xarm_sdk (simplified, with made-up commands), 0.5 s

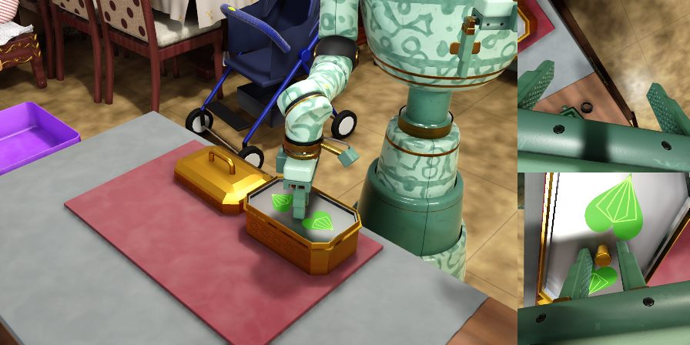R 349 -336 88, 0 0 -100, 96 -28 0, 30. L 348 -22 356, 0 0 -100, 0 100 0, 110. Base. Camera 1198 -446 750, -82 3 -57, 4 100 -1
right.set_servo_cartesian([349.4, -336.1, 88.2, -179.8, -0.2, 73.7])
right.set_gripper_position(231)
left.set_servo_cartesian([348.3, -22.4, 356.1, 180.0, 0.0, -180.0])
left.set_gripper_position(850)
base.move(0.0, 0.0, 0.0)

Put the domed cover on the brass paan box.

right.set_servo_cartesian([327.0, -353.4, 142.0, -179.9, 0.0, 69.4])
right.set_gripper_position(278)
left.set_servo_cartesian([348.1, -22.3, 356.1, 180.0, 0.0, -180.0])
base.move(0.0, -0.1, 0.0)
